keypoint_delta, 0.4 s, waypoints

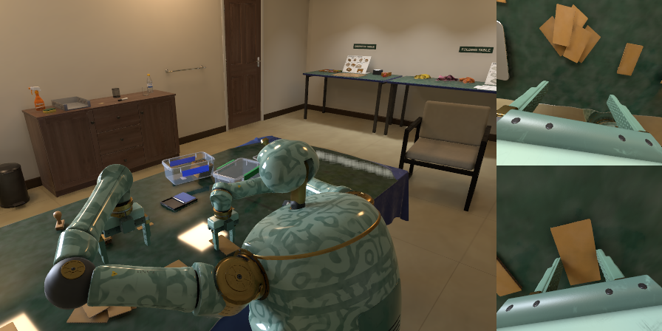R -101 766 1103, 0 100 1, 77 -1 64, 63. L -343 568 791, 0 100 0, 75 0 66, 110. Base. Camera 800, -1 38 93, 100 1 0

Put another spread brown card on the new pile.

R407497413504499500488500502 L500500500501500500501500500 B500500500
